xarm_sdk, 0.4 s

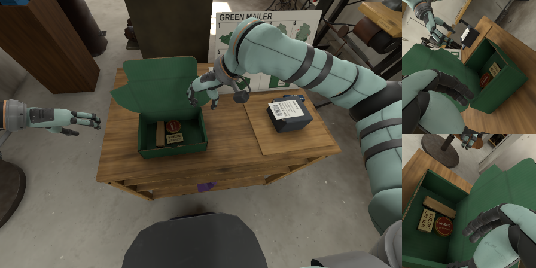R 489 -69 188, -1 -8 -100, 41 91 -8, 40, tips 13 13 105, 18 65 106, 3 66 106. L 464 267 152, 21 -17 -96, -17 96 -20, 51, tips 12 -7 104, 18 -71 105, 4 -71 105. Base. Head -8 46. Camera 204 -10 535, 48 -10 -87, -13 -99 4
right.set_servo_cartesian([488.7, -69.0, 187.5, -175.6, 1.2, 155.7])
right.set_gripper_position(425)
right.move_thumb(12.6, 12.8, 105.0)
right.move_index(17.8, 65.4, 105.7)
right.move_middle(3.1, 66.0, 105.6)
left.set_servo_cartesian([464.1, 267.4, 152.4, -168.0, 9.8, -167.7])
left.set_gripper_position(537)
left.move_thumb(12.4, -7.4, 104.4)
left.move_index(17.9, -70.9, 105.0)
left.move_middle(3.6, -71.0, 105.2)
base.move(0.0, 0.0, 0.0)
head.move(-7.9, 46.0)

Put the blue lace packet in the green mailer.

right.set_servo_cartesian([490.6, -172.0, 193.2, -176.4, 1.5, 139.1])
right.set_gripper_position(463)
right.move_thumb(12.6, 10.7, 105.0)
right.move_index(17.8, 67.9, 105.7)
right.move_middle(3.1, 66.7, 105.6)
left.set_servo_cartesian([464.1, 267.1, 152.4, -168.2, 9.8, -167.7])
left.set_gripper_position(540)
left.move_thumb(12.5, -7.3, 104.4)
left.move_index(17.9, -71.1, 105.0)
left.move_middle(3.6, -71.3, 105.3)
head.move(-7.8, 45.9)
